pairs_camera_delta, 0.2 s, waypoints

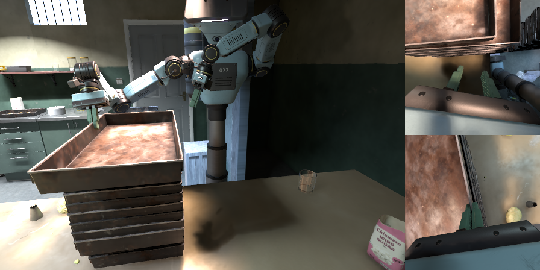R -387 -31 772, 18 97 -13, -98 17 -12, 3. L -38 -128 902, -33 93 16, 11 -13 98, 42. Camera 1475, -1 -95 -31

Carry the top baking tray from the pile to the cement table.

R: position x=+4 y=-2 z=+2 rotation rx=-0.5 ry=+1.6 rz=-0.8 grip=-3 | L: position x=+1 y=-1 z=+0 rotation rx=-0.1 ry=+0.9 rz=+0.2
